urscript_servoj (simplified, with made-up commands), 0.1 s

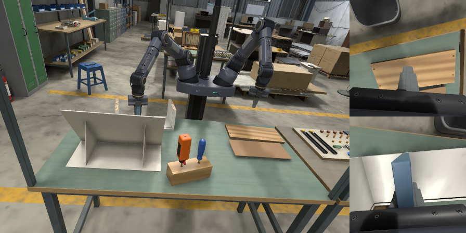R joints 26 52 -8 66 -14 53 -35, 526 -481 71, 0 0 -100, -20 98 0, 16. L joints -13 31 -21 105 -13 44 -14, 450 252 161, 1 0 -100, 30 95 0, 0. Torso joints 592. Base. Camera 1589 -356 682, -87 8 -49, 3 99 11
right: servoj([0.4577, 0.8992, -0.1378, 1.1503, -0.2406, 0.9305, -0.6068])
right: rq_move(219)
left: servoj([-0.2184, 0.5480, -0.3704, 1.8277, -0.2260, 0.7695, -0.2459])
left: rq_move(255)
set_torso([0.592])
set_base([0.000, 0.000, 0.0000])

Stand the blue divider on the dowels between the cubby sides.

right: servoj([0.4678, 0.9359, -0.1375, 1.1458, -0.2395, 0.8991, -0.6065])
right: rq_move(255)
left: servoj([-0.2213, 0.5474, -0.3699, 1.8230, -0.2257, 0.7768, -0.2441])
set_torso([0.590])
set_base([0.000, 0.000, 0.0003])
